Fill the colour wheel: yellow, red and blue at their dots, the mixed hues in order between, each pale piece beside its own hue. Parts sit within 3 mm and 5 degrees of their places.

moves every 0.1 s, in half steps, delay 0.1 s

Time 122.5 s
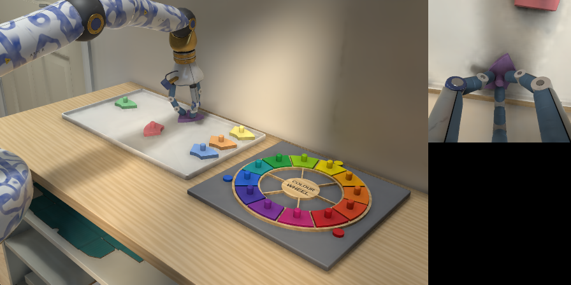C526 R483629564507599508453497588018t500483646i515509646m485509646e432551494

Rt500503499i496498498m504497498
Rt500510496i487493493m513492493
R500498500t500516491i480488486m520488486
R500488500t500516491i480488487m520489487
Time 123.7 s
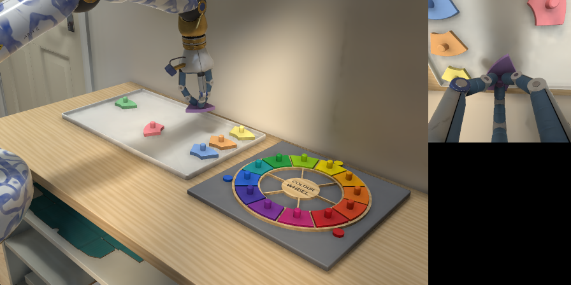C526 R492616546509600505472498596008t500488645i511506645m490506645e435534483

R560500378496540500500e514470458
R560500378496540500500
R559498380495540502500
R559498380496538503500t500513493i483490489m517491490
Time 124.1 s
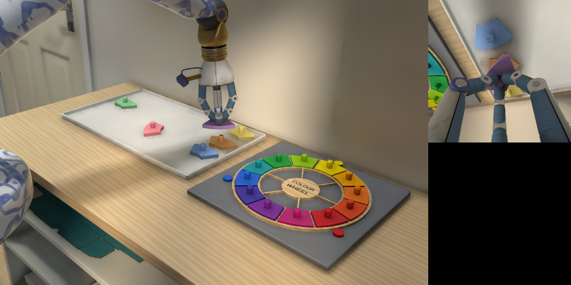C526 R505616520509600499502501600008t500488645i511506645m490506645e438526473

R561498381497538501500
R561500381496540500500
R559500380495540502500
R559500380496538503500
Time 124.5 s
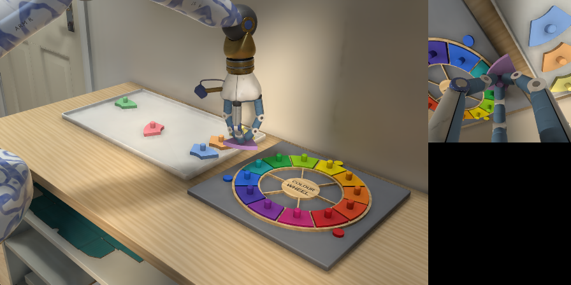C526 R518616493507600495531503595008t500488645i511506645m490506645e444526463

R561500381497538501500
R556500390497536501500
R548504401496532503500i484490490m516492490
R534520430497522501500
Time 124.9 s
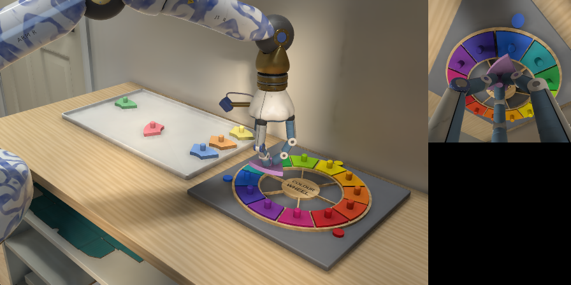C526 R531616468503600491556506582008t500488645i511506645m490506645e452533454

R520534459498514499500
R508532484
R502524496
R500512500
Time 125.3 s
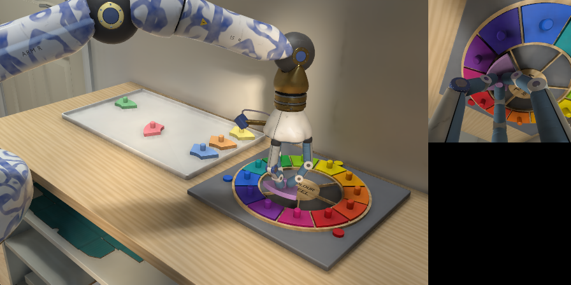C526 R536621457501599490566507575008t500488645i511506645m490506645e457541449

hold
hold
hold
R502506501501498503500t500512494
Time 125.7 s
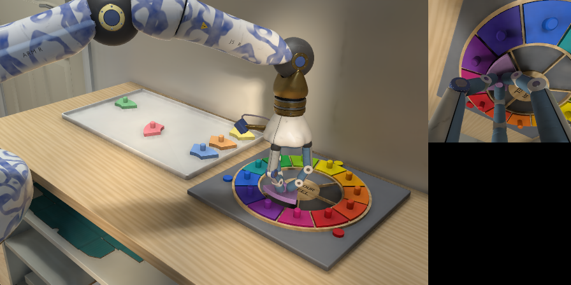C526 R536623457501599490566507575008t500488645i511506645m490506645e457541449

R504512502502498505500
R505514503
R505512504502500501500t500509495i488493493m512494493
R502510501507500495500t500503498i496497498m504498498
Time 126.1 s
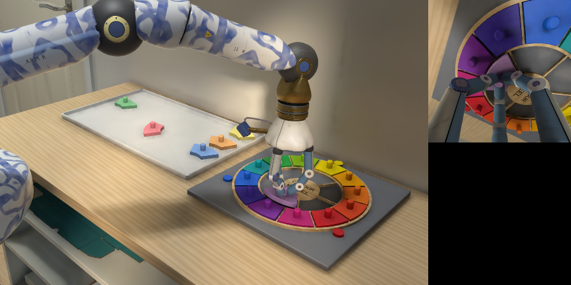C526 R537626458499600491565508576008t500488645i511506645m490506645e459545449

R497510496512500490500t500499500i501500500m499500500
R496504498512498490500t500499500i501501500m499501500
R498502499t500499500i501501500m499501500
Rt500498500i502501500m498501500
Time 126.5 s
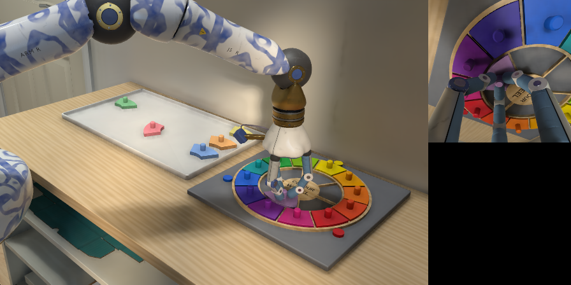C526 R536628458505600497565499576012t500485646i513507646m488507646e457540447

Rt500498500i502502500m498502500
Ri502502500m498501500
Ri501501500
R500498500
R500490500
R497476501t500499500i501500500m499501500
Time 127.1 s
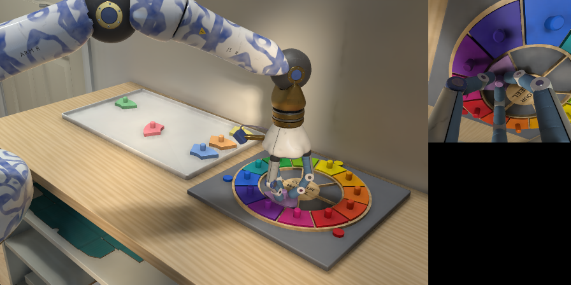C526 R536628457505600498564499576017t500483646i514508646m486508646e457539447

R492456507t500498501i502501501m498501501
R483446521
R464458547502502501500m498501501
R445480571t500499500
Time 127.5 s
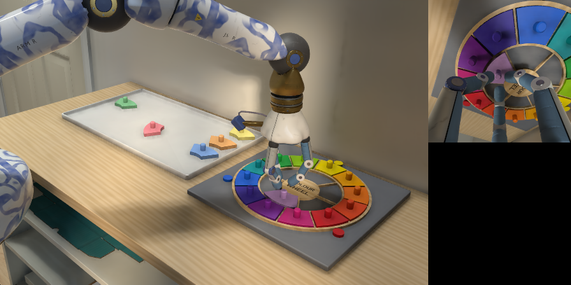C526 R535619459505600498564499576020t500482647i516509646m485509646e455534447

R430492588i501501500
R421498597502500501500
R419498601
R418498603
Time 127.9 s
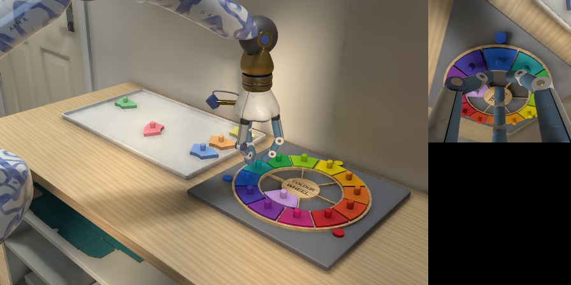C526 R520617478505600499565498576022t500481647i517509646m484509647e446523456

R418500603502500501500
R419500601504500502500
R419500601
R418500603501502503500
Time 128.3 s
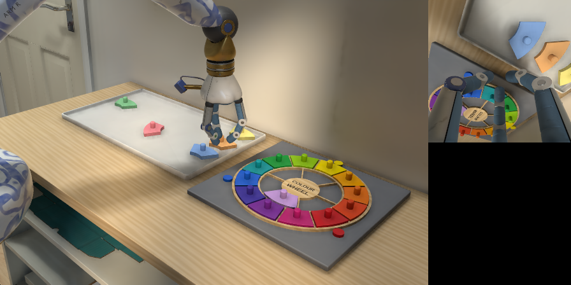C526 R503617500504600500565497576022t500481647i517510646m484509647e436517465

R418500603501502503500
R418500603504500502500
R421500602
R421500602
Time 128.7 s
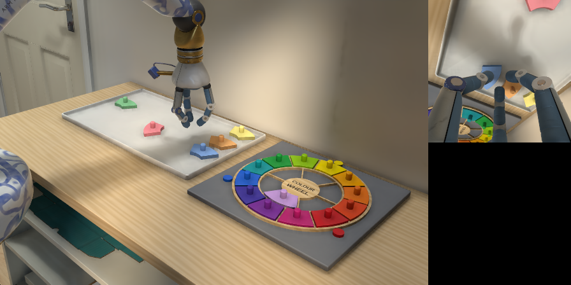C526 R485617522503600501566497575022t500481647i517510646m484509647e427516475

R419500601502500501500
R418498603504502502500
R418500603
R418500603
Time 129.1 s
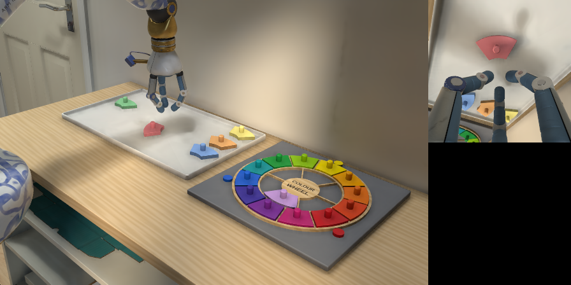C526 R467617545502600502566497575022t500481647i517510646m484509647e420520485

R419500601502500501500
R421500602504500502500
R421500602
R423504598504500500500
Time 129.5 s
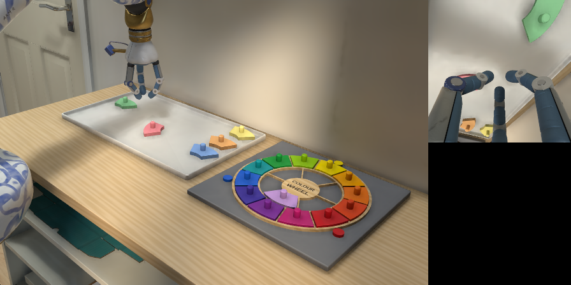C526 R449617567502600503567497574022t500481647i517510646m484509647e412529496

R434516581
R451528563
R473528538
R488522516
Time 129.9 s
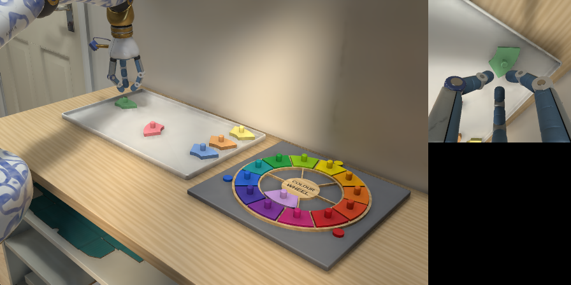C526 R435620585502600504567496574022t500481647i517510646m484509647e407545506

R498510504
hold
hold
R500500500
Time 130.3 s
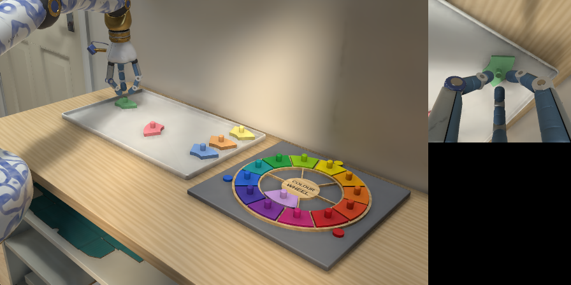C526 R433623587501600505567496574022t500481647i517510646m484509647e406549508

hold
R500506500
R498514499
R498522499
R500526500
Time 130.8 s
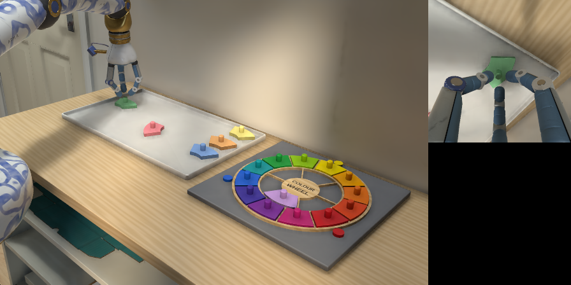C526 R433625587501600505567495574022t500481647i517510646m484509647e406549508

R501522498
R500512500t500503500i498499500m503499500
R500504500t500505500i496498500m505497500
Rt500505500
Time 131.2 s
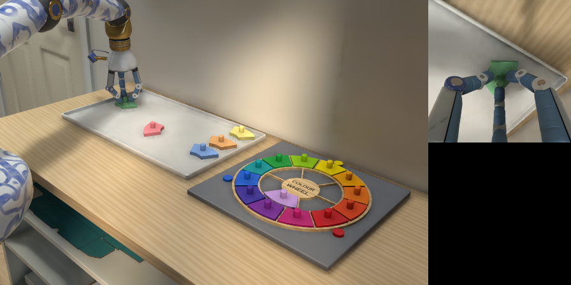C526 R433629587501600505567495574022t500481647i517510646m484509647e406551508

Rt500504500i496498500
Rt500504498i496497498m505497497
Rt500509496i489493494m513493493
R500498500t500509495i489493493
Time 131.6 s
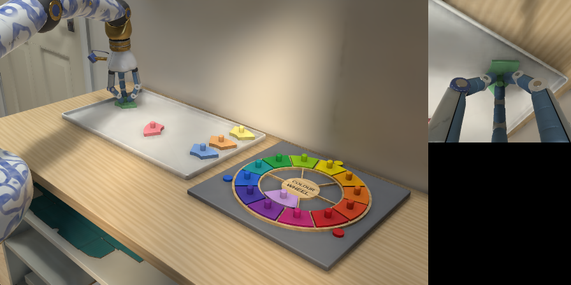C526 R433629587501600505567495574012t500487647i513507646m488507647e406551508

R500488500t500509496i488494494m512493494
R501476498m511494494
R509454491500498500500i489495494
R519438480500492500500t500508496m510494494
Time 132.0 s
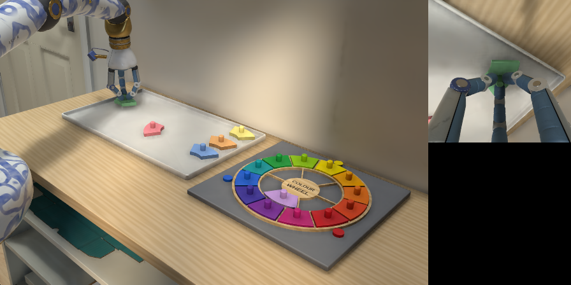C526 R433627587501600505567495574009t500488646i512506646m490506646e406550508

R541446458500482500500i490495495
R562466437501472498500
R581486422503464499500
R590496413503460499500i489494494m511494494
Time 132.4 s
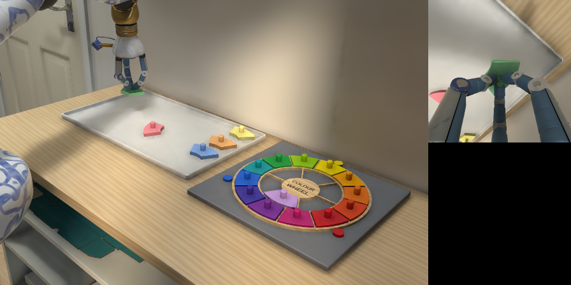C526 R442617579502600506557494582009t500488646i512507646m490506646e410536501

R594498408501460498500
R595498406501458498500
R594500408502458501500
R591500409502460501500
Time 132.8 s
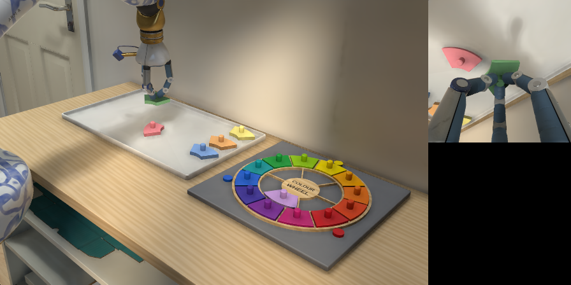C526 R462616559501600509529492595009t500488646i512507646m490506646e421525489

R594500408503458499500
R594498408503458499500
R594500408503458499500
R591500411503460499500
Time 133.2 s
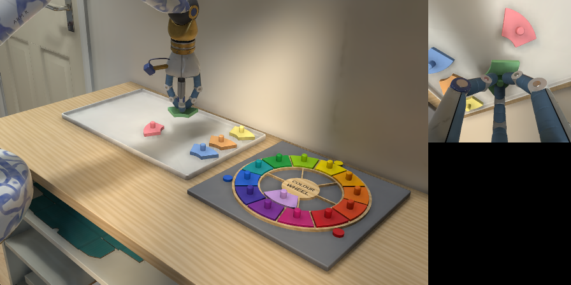C526 R482616539498599511498489599009t500488646i512507646m490506646e433523476

R582500420500464500500t500507496i490494494m510494494
R568498433500470500500
R544500457500480500500
R522500477500490500500t500509496i489494494m511494494
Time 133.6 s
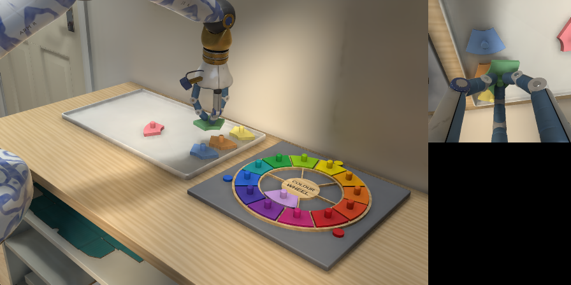C526 R500616522495599512472487595009t500488646i512506646m490506646e443527466

R508500493t500510495i487494493m512493493
Ri487493492m513493492
Ri487493493
hold
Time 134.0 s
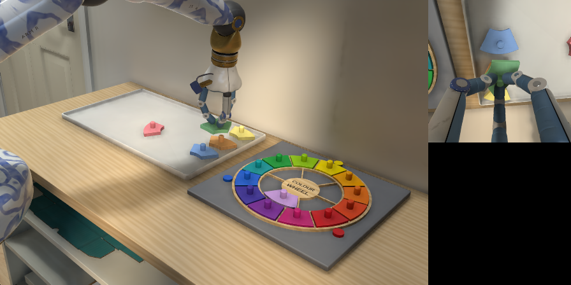C526 R503616519494599511468487594008t500488646i511506645m490506646e445528464

hold
B500494500
B500484500
Ri488493493m512493493 B500473500
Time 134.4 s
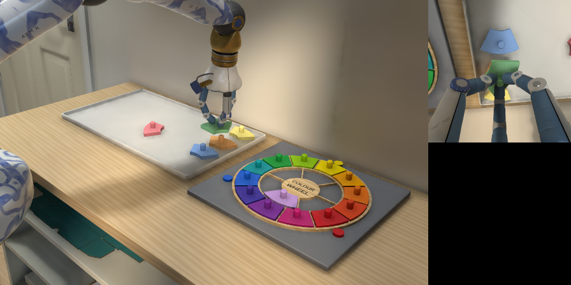C526 R504616518495599511468488594008t500488646i511506646m490506646e446528464

R504500497 B501463500
B501455500
B500450499
B500447499
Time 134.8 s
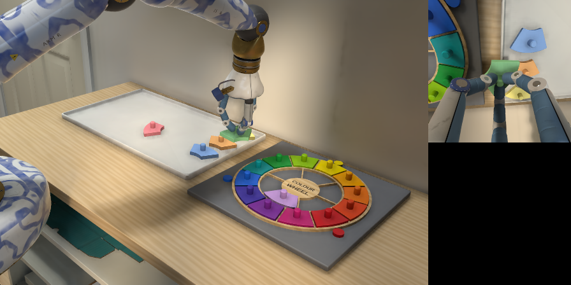C526 R517616507495599511468488594008t500488646i511506646m490506646e457528454

B501447500
B501449500
B500454499
B500460500
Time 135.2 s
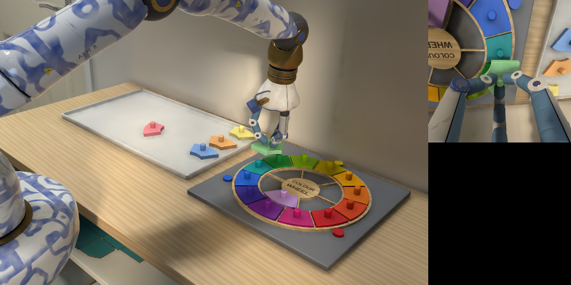C526 R534616492495599511468487594008t500488646i511506646m490505646e474528439

B500469500
B501480500
hold
hold
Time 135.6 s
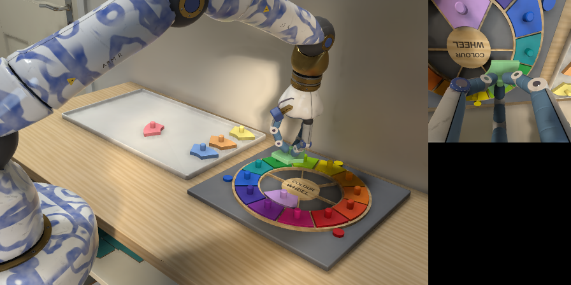C526 R543616483494599512468487594008t500488646i511506646m490505646e485528429

hold
hold
hold
hold
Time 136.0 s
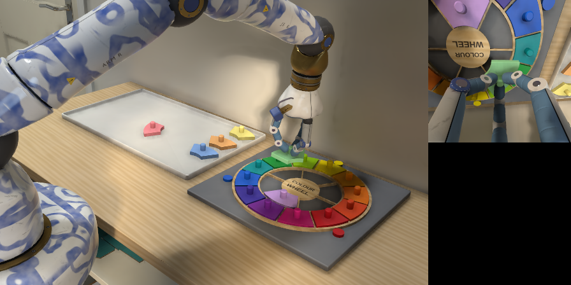C526 R543616484495599511468487594008t500488646i511506646m490505646e485528429

R498504499
R498510499
R497520501
R497526501
R498526499
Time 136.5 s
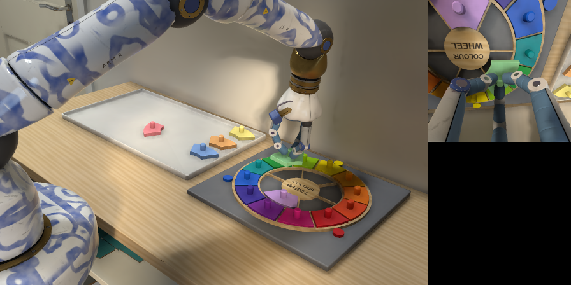C526 R542619484495599511468487594008t500488646i511506646m490505646e485529429

R498524499
R500514500503500499500
R500504500
hold
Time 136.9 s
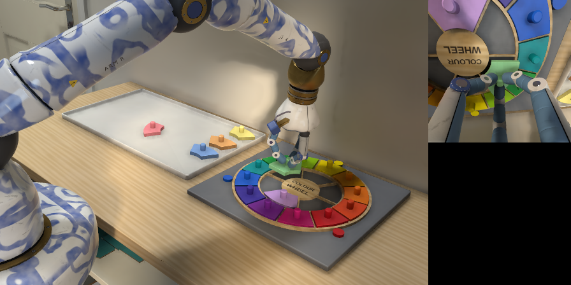C526 R542624484495599512468487594008t500488646i511506646m490505646e486530430

hold
R500504500
R500510500
R502512496497502501500
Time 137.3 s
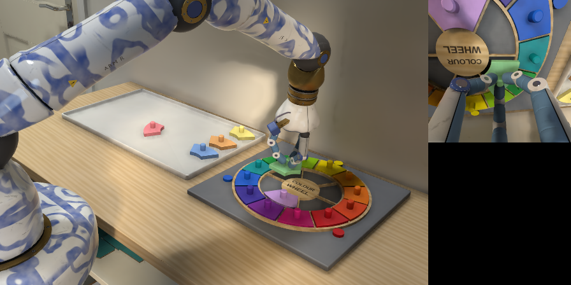C526 R542624484495599512468487594008t500488646i511506646m490505646e486530429

R501510494t500507497i491495495m509495496
R501510498490500497500t500502499i497498499m503498499
R498508504485500495500t500499500i501500500m499500500
R497506505487500496500t500499500i501501500m499500500
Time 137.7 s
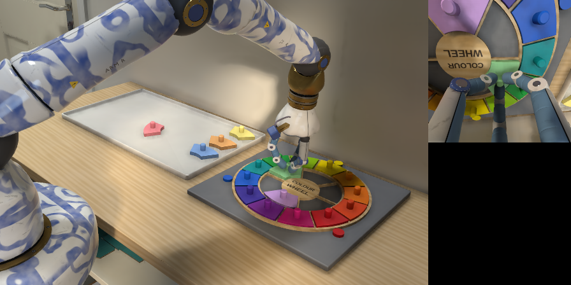C526 R542626483495599509468490594009t500487646i512506646m490506646e486532431

R499504502t500498499i501501499m499501499
R500502500498500499500t500498499i502501499m498501499
Rt500497500i503501500m497502500
Ri502501500m498501500
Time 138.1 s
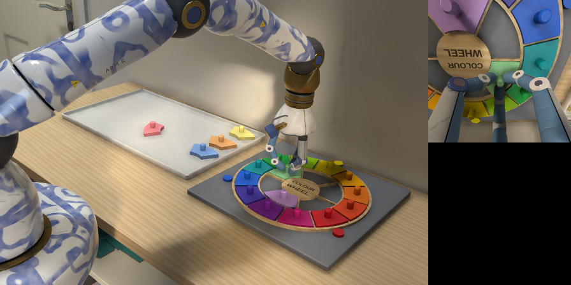C526 R542627484497600503468496595014t500485645i514507645m488507646e485534434

Rt500498501i501501501m497502501
R500498500t500498501i501501501
R500490500
R499478502
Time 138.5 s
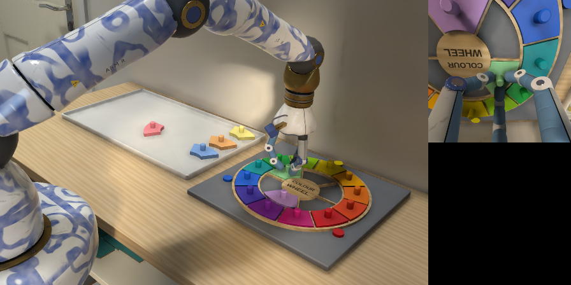C526 R542627484497600503468497595020t500482646i516509646m485509646e485534434

R496460507m499501500
R490448520501502498500
R480460546504508497500
R467478571506512496500
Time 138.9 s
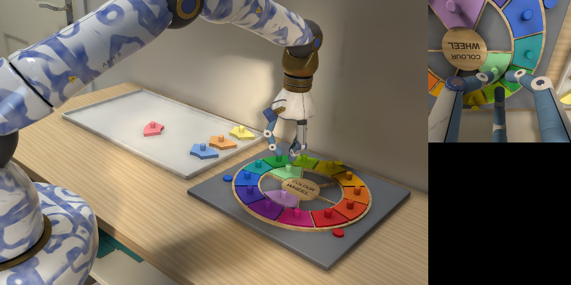C526 R541618487498600504470496595021t500482647i516509646m484509647e483530435

R459494593508514493500
R452498606509514491500
R449500613509516491500
R449502613509518491500
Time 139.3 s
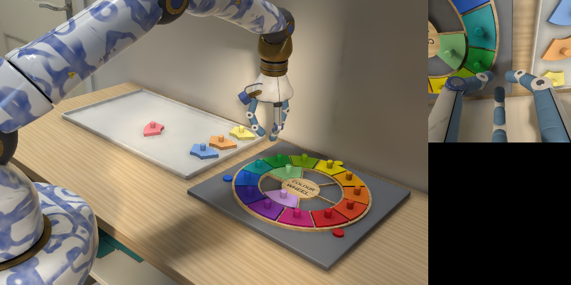C526 R531617508504600509479492598021t500481647i516509646m483510647e477531443

R450502611509516491500
R452502608509514491500
R460514590508512493500
R470524566505510494500
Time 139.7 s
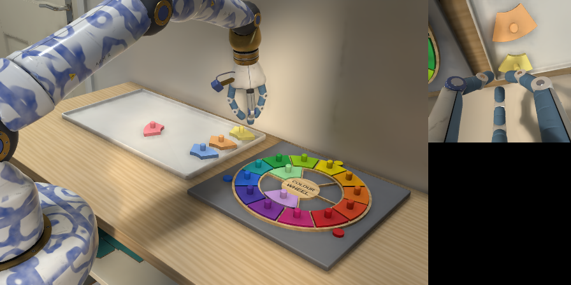C526 R521618532511598514491488599021t500482647i516509646m483510647e469539456

R484524537
R495518515503502499500
hold
R500502500
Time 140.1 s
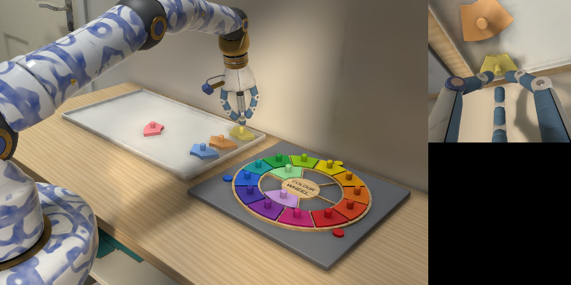C526 R518622539514598515494486599021t500481647i516509646m483510647e466546462

hold
hold
R500508500
R500516500
R500524500
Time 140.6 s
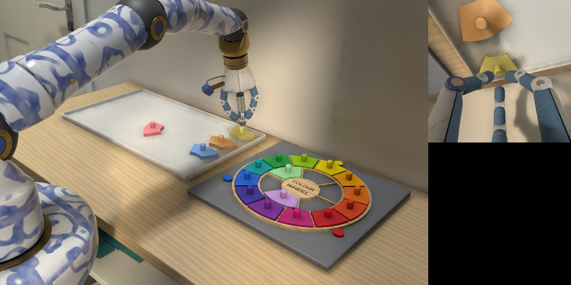C526 R518623539514598515494486599021t500481647i516509646m483510647e466547462

R501528498
R501522498
R500514500t500503500i498499500m502499500
Rt500505500i496498500m504498500
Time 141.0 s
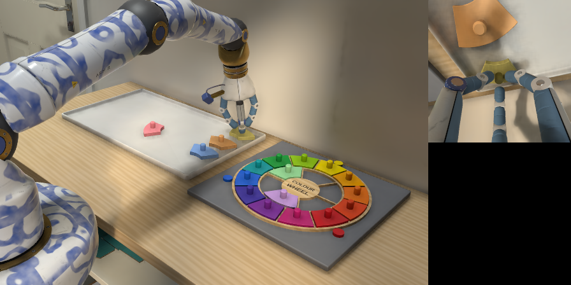C526 R518628539514598515494486599021t500481647i516509646m483510647e467549462

Rt500505500i496498500
Ri496498500m504497500
Rt500505498i493496497m507496497
Rt500510495i488493493m513492493
